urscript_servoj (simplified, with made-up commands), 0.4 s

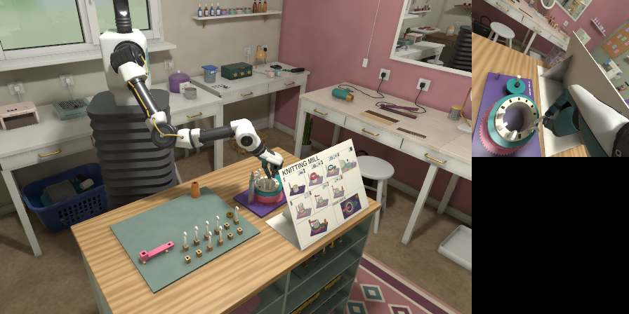R joints 23 33 78 35 -63 -6, 548 -451 949, 6 -1 -100, 100 -1 6, 0, tips 15 37 124, 17 51 126, 6 45 62, -10 43 56, -22 42 51. Torso joints 446. Base. Camera 224 -1509 1672, 14 85 -51, 99 -15 2
servoj([0.3995, 0.5712, 1.3675, 0.6100, -1.0988, -0.1097])
rq_move(255)
set_thumb([0.015, 0.037, 0.124])
set_index([0.017, 0.051, 0.126])
set_middle([0.006, 0.045, 0.062])
set_ring([-0.010, 0.043, 0.056])
set_little([-0.022, 0.042, 0.051])
set_torso([0.446])
set_base([0.000, 0.000, 0.0000])

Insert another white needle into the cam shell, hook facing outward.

servoj([0.3897, 0.5625, 1.3507, 0.6047, -1.0672, -0.1209])
set_thumb([0.017, 0.047, 0.121])
set_index([0.017, 0.047, 0.123])
set_little([-0.021, 0.041, 0.051])
set_base([0.000, 0.000, -0.0003])
